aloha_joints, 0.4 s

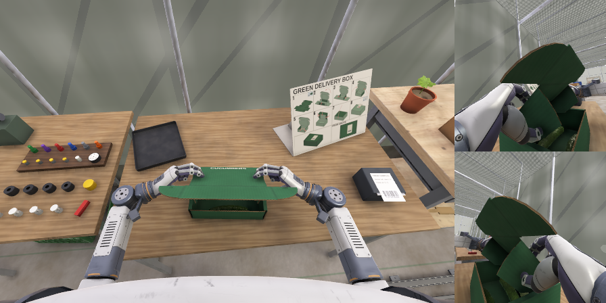R joints -6 18 -2 90 117 -64 -71, 437 -112 936, 8 88 -46, 58 33 75, 40, tips 15 23 123, 23 79 125, 7 77 125, -10 40 62, -21 39 56. L joints -5 12 3 89 109 -70 -68, 439 104 933, 6 -88 -47, -58 35 -74, 57, tips 15 -10 124, 23 -82 125, 6 -82 125, -10 -40 66, -21 -39 59. Torso joints 820. Base. Head 0 53. Camera 124 0 1524, 61 0 -79, 0 -100 0
[-0.083, 0.211, 0.047, 1.556, 1.895, -1.220, -1.180, 0.59, 0.015, -0.010, 0.124, 0.023, -0.082, 0.125, 0.006, -0.082, 0.125, -0.010, -0.040, 0.066, -0.021, -0.039, 0.059, -0.101, 0.317, -0.043, 1.568, 2.034, -1.118, -1.235, 0.41, 0.015, 0.023, 0.123, 0.023, 0.079, 0.125, 0.007, 0.077, 0.125, -0.010, 0.040, 0.062, -0.021, 0.039, 0.056, 0.820, 0.000, 0.000, 0.000, -0.001, 0.918]

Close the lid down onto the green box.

[-0.039, 0.267, 0.010, 1.552, 1.855, -1.267, -1.185, 0.55, 0.015, -0.013, 0.124, 0.024, -0.080, 0.125, 0.006, -0.083, 0.125, -0.010, -0.040, 0.066, -0.021, -0.038, 0.060, -0.053, 0.390, -0.095, 1.567, 2.001, -1.153, -1.235, 0.43, 0.015, 0.019, 0.124, 0.024, 0.076, 0.125, 0.007, 0.074, 0.125, -0.010, 0.041, 0.059, -0.021, 0.041, 0.054, 0.820, 0.000, 0.000, 0.000, 0.000, 0.918]
